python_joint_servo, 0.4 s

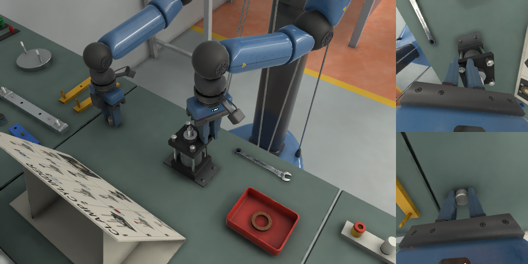R joints 6 20 64 0 -82 -6, 554 -260 865, 3 0 -100, 0 100 0, 27. L joints -18 17 88 0 -105 -98, 520 77 980, 0 0 -100, 90 -43 0, 18. Torso joints 827. Base. Camera 977 389 1599, -54 -41 -74, -59 80 -1
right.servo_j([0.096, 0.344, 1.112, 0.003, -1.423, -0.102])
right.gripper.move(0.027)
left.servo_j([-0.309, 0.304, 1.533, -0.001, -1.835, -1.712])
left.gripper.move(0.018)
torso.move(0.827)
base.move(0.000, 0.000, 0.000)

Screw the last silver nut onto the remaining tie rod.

right.servo_j([0.095, 0.345, 1.110, 0.003, -1.422, -0.100])
right.gripper.move(0.000)
left.servo_j([-0.323, 0.305, 1.532, 0.002, -1.835, -1.699])
